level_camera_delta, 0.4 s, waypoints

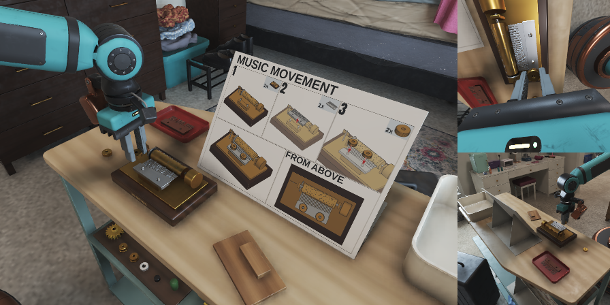R -200 437 550, -1 100 1, -55 0 -84, 24. Camera 1304, 1 62 78, 100 -1 0

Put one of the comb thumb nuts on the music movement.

R509500492499494499476
